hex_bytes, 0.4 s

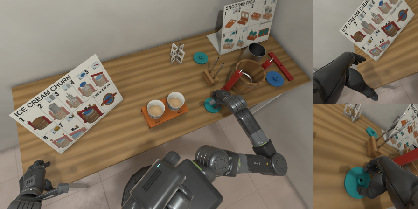R 402 911 449, 0 100 -1, 2 1 100, 50, tips 15 15 124, 21 79 125, 4 79 125, -13 80 122, -28 82 109. L -339 753 35, 0 100 0, 49 0 -87, 96, tips 15 12 123, 21 -104 125, 4 -106 125, -13 -107 121, -28 -104 102. Base. Camera 949, 7 90 42, 100 -8 0

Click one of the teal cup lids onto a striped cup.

8007FB8A68008008007BF8008008008008008008008008008008008008008008007FB803801800800800000800800800800800800800800800800800800800800800800800800
